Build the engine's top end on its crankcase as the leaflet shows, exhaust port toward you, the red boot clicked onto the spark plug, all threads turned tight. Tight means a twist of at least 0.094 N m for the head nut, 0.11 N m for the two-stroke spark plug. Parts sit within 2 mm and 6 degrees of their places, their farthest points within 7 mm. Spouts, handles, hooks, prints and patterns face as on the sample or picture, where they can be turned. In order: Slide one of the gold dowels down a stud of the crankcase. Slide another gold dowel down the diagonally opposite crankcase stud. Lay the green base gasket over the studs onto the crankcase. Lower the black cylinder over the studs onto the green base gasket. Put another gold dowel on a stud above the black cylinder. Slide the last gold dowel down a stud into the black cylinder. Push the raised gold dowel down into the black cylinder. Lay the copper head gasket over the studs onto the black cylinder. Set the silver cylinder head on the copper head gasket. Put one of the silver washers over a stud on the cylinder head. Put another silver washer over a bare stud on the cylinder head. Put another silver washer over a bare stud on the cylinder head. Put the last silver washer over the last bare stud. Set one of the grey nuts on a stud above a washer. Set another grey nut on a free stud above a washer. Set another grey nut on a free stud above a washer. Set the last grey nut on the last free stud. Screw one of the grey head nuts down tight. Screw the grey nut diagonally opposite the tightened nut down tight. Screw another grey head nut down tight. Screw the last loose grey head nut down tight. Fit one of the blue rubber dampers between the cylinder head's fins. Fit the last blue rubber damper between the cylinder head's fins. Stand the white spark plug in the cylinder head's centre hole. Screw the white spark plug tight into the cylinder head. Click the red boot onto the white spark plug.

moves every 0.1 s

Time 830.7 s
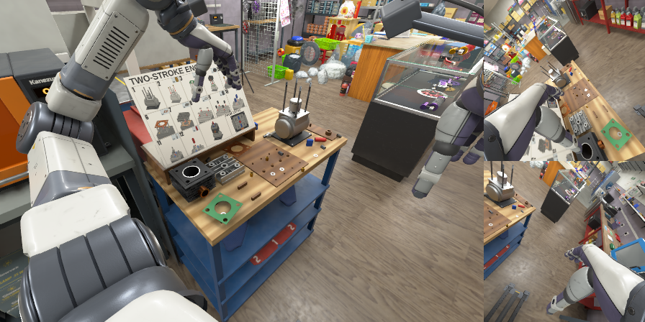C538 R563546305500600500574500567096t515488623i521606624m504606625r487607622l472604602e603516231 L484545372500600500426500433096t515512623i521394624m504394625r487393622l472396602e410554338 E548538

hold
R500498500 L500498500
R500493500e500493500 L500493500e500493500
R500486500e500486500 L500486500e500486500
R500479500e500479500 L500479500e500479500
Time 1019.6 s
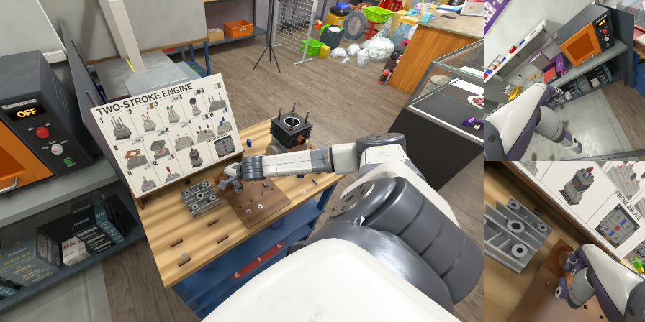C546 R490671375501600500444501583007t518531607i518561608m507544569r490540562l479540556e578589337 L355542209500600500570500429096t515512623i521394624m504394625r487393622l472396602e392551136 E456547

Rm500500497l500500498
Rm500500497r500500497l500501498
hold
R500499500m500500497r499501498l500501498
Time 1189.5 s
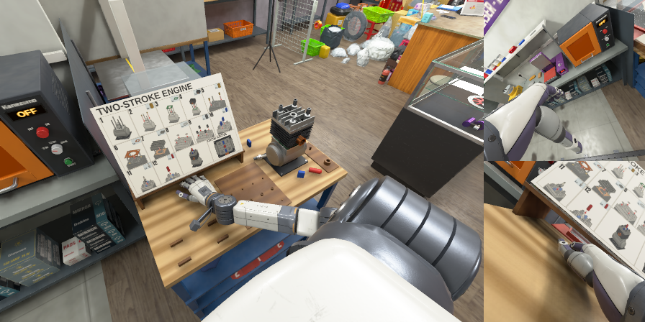C546 R452678368467587536441451564018t564591585i530617617m505632622r481617618l457597603e558625311 L355542209500600500570500429096t515512623i521394624m504394625r487393622l472396602e392551136 E456547

Rt507495502i501508496m500496501r499508497l498507497
Ri500502499m500496500r500502499
Ri496498502r504501499
Ri496498502
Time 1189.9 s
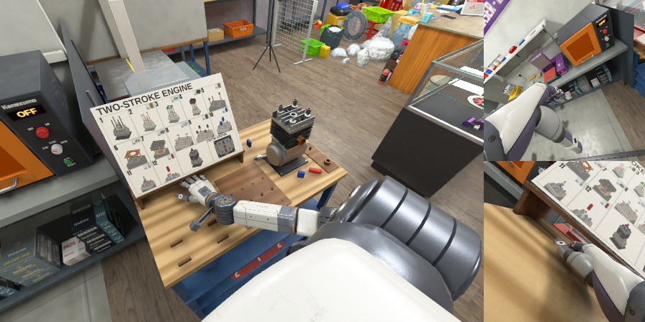C546 R452678368467587535441452564021t569587587i529620616m505627623r482622616l456602601e558625311 L355542209500600500570500429096t515512623i521394624m504394625r487393622l472396602e392551136 E456547

Ri496498502r504500500
Ri496498502r503499500
Ri496498502
Ri497499501r501499500
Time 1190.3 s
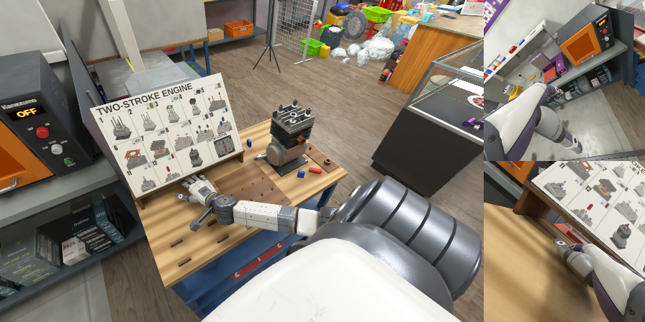C546 R452678368467588535441452564020t569587587i524618618m505627623r486621616l456602601e558625311 L355542209500600500570500429096t515512623i521394624m504394625r487393622l472396602e392551136 E456547

Ri499502499
Ri500505497
Ri500504498
hold
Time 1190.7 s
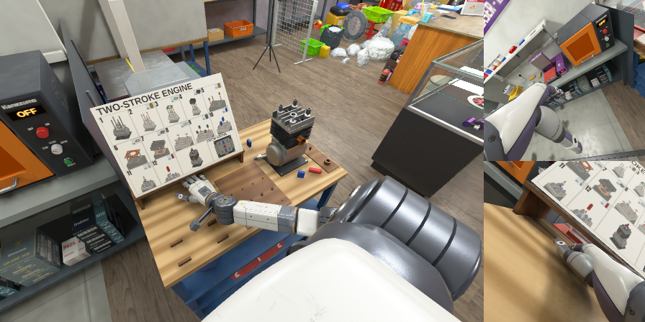C546 R452678368467588535441452564022t569587587i523622616m505627623r486621616l456602601e558625311 L355542209500600500570500429096t515512623i521394624m504394625r487393622l472396602e392551136 E456547

hold
hold
R502500498i500501500
R503500496
R505500494i500501499
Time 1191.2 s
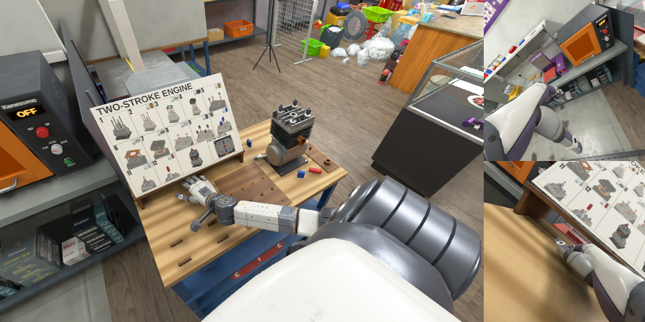C547 R452678367467588535441452564022t569587587i523622616m505627623r486621616l456602601e559625310 L355542209500600500570500429096t515512623i521394624m504394625r487393622l472396602e392551136 E456547

R506500493i500502499
R507500492
R508500491e510498498
R510500490
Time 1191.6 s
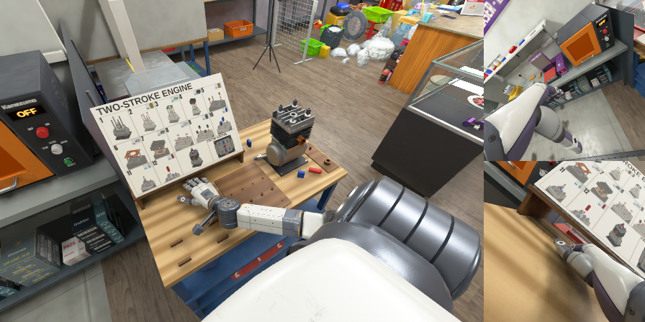C546 R455678364467587535441452564022t569587587i523623616m505627623r486621616l456602601e562625309 L355542209500600500570500429096t515512623i521394624m504394625r487393622l472396602e392551136 E456547

R512500488
R513500486
R513500485
R513501485
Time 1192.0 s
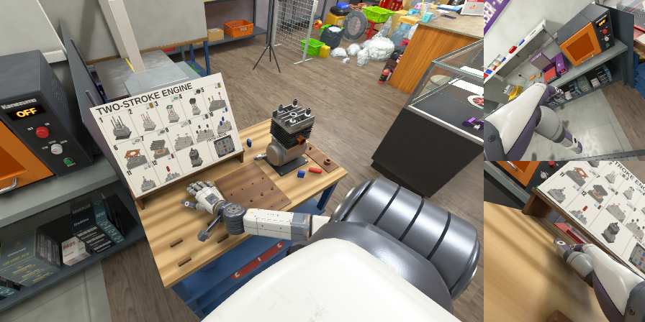C546 R460678359467588535441452564023t569587587i523623615m505627623r486621616l456602601e567624306 L355542209500600500570500429096t515512623i521394624m504394625r487393622l472396602e392551136 E456547

R513501486
R513501487
R513500486
R513500486e514496492
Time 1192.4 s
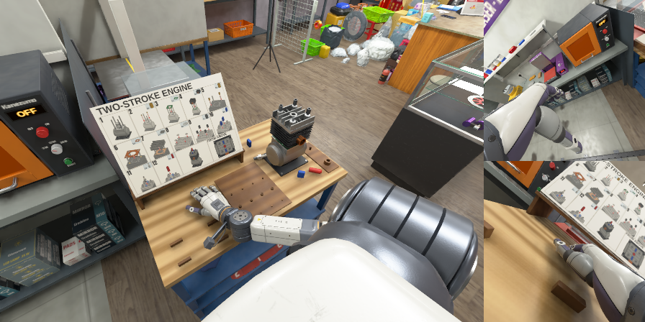C547 R465678354467587535441452564023t569587587i523623615m505627623r486621616l456602601e572623301 L355542209500600500570500429096t515512623i521394624m504394625r487393622l472396602e392551136 E456547

R513500486e513496493
R511500488
R508500491
R504501495
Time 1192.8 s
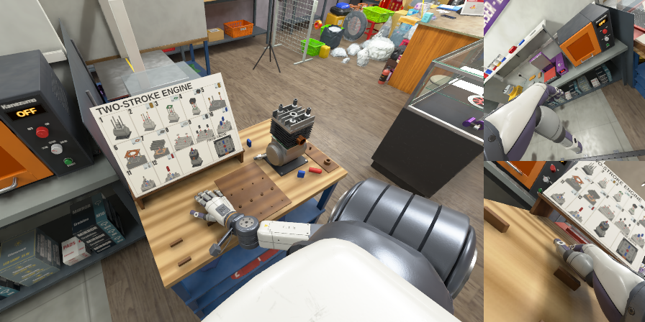C546 R469678349467587535441452564023t569587587i523623615m505627623r486621616l456602601e577622299 L355542209500600500570500429096t515512623i521394624m504394625r487393622l472396602e392551136 E456547

hold
hold
R500500500
hold
hold
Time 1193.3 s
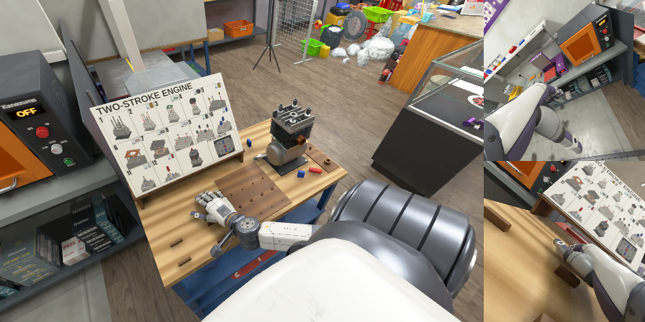C546 R469678349467587535441452564023t569587587i523623615m505627623r486621616l456602601e577622298 L355542209500600500570500429096t515512623i521394624m504394625r487393622l472396602e392551136 E456547

R500496500
R499491501
R501488499
R504488496
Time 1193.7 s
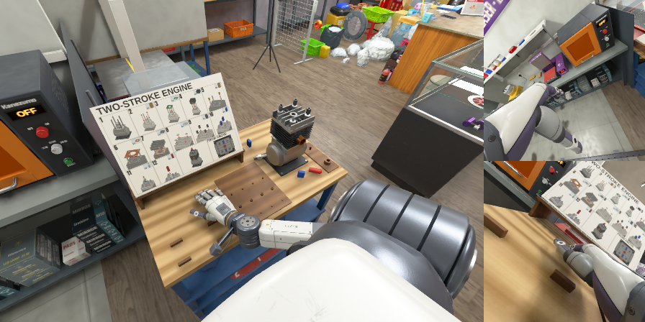C547 R470675349467588535441452564022t569587587i523623615m505626623r486621616l456602601e578621299 L355542209500600500570500429096t515512623i521394624m504394625r487393622l472396602e392551136 E456547

R511489488
R517490482
R521492478e522488489
R520493478501500500500
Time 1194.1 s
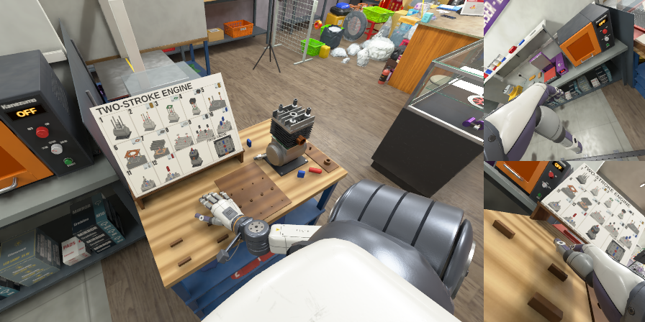C546 R476671342467587535441452564022t569587587i523623615m505626623r486621616l456602601e584618297 L355542209500600500570500429096t515512623i521394624m504394625r487393622l472396602e392551136 E456547

R516495483
R510497489
R505498495
hold
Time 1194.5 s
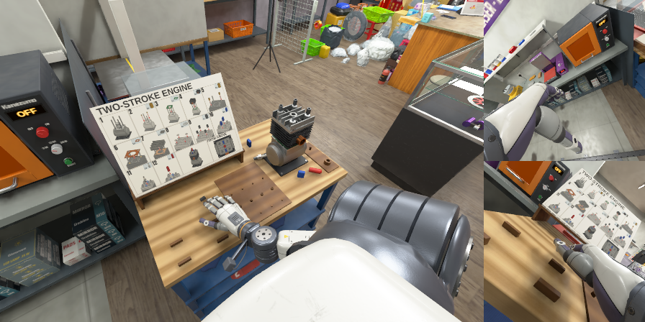C546 R480670338467587536441451564022t569587587i523623615m505626623r486621616l456602601e589615294 L355542209500600500570500429096t515512623i521394624m504394625r487393622l472396602e392551136 E456547

hold
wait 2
R500495500
R500489499
R500477499
